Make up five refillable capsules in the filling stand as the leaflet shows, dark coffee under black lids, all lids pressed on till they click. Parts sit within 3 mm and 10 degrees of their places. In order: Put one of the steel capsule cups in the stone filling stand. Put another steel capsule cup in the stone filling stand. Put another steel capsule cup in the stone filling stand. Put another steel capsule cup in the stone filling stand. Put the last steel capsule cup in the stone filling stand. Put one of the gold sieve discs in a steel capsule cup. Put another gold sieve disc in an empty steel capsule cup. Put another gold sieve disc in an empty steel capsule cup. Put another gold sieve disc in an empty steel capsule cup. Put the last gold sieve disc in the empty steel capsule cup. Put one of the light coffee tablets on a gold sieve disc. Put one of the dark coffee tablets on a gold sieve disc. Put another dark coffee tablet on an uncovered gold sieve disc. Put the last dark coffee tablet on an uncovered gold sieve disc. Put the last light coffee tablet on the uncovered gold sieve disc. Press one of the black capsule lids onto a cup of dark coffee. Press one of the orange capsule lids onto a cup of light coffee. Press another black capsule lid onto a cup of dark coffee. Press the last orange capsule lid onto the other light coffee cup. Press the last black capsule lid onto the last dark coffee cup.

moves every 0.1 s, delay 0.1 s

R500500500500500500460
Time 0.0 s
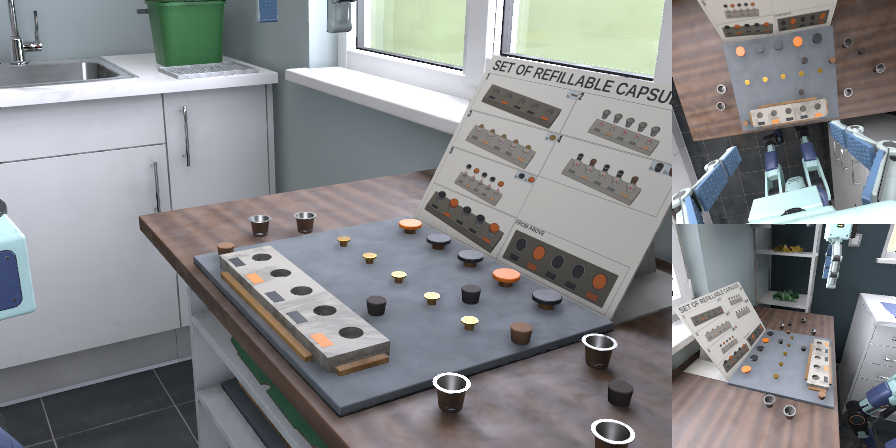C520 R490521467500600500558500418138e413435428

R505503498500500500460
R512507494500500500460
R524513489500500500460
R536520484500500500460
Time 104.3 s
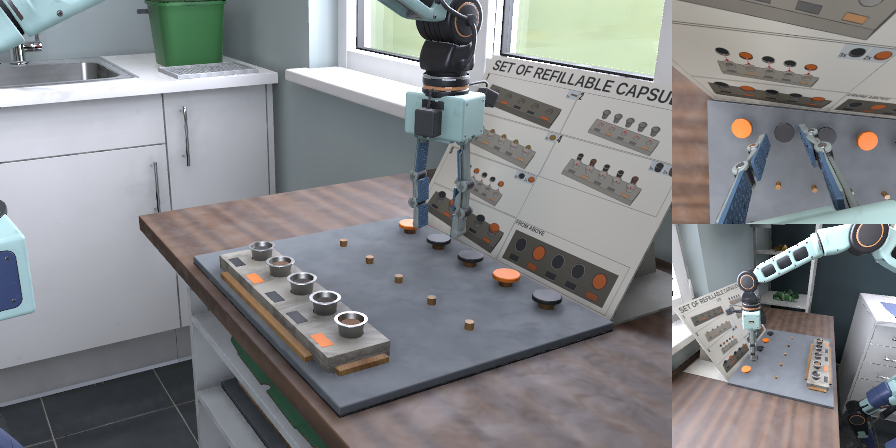C520 R537593509500600500577500436052e471487462

R500506499
R501512499
R501511499
R500505500
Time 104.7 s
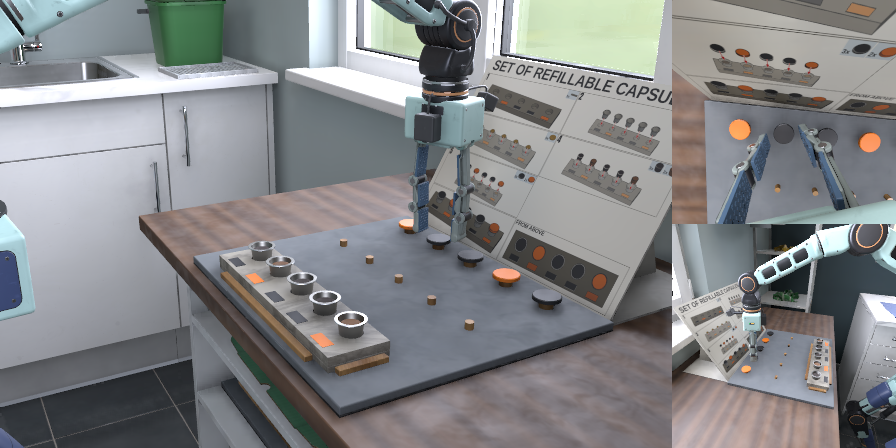C520 R537595509500600500577500436052e472488463

hold
hold
hold
R500500500500500500474
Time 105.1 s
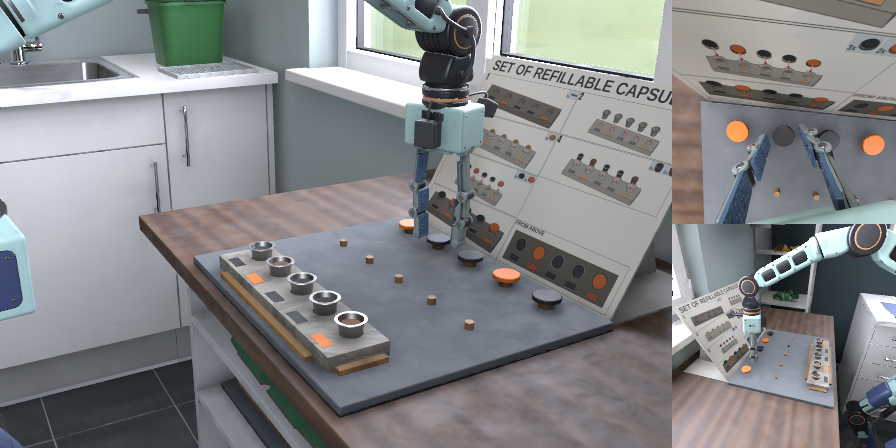C520 R537596509500600500577500436052e472488463

hold
hold
hold
hold
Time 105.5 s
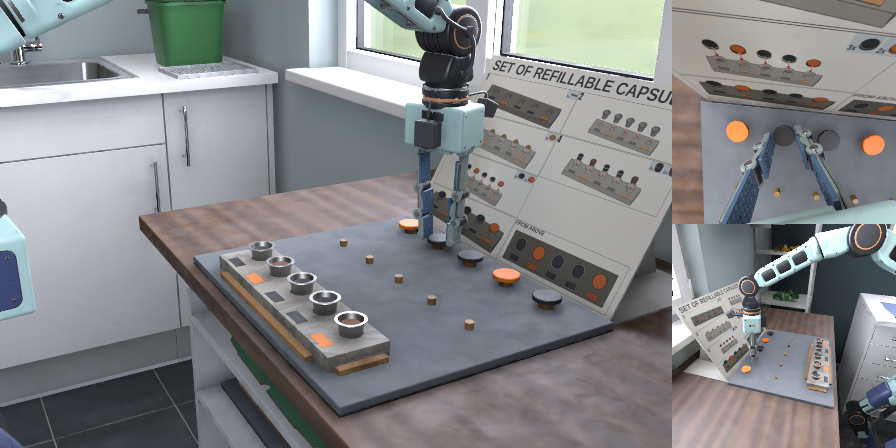C520 R537596509500600500577500436035e472488463

hold
hold
hold
R500493500
R498485499
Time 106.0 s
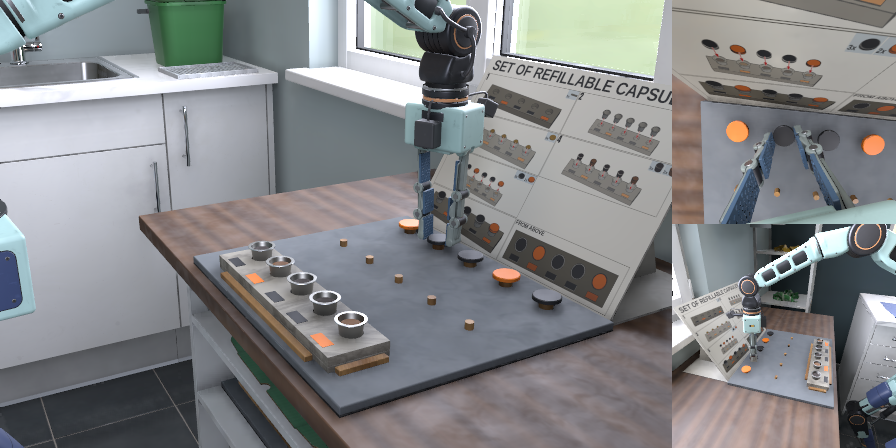C520 R537596509500600500577500436034e472488463

R488474496
R476469492
R463475489
R454488486
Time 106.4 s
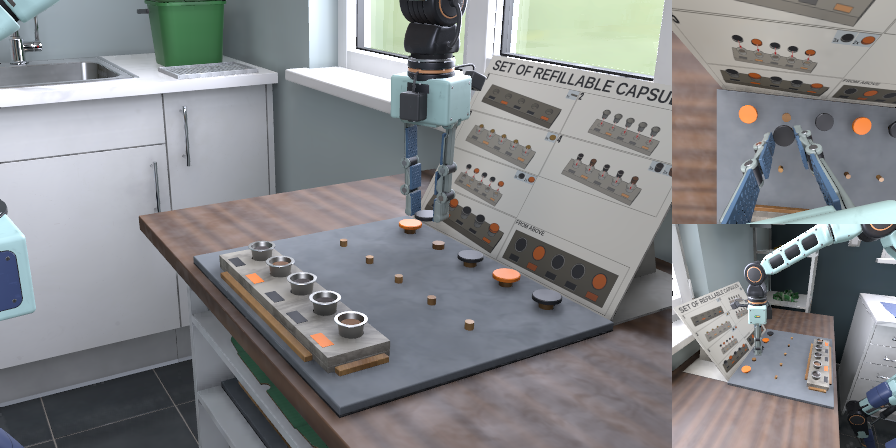C520 R530585507501600501577500436034e467478460

R450497484
R450499484
R450501485
R449502485
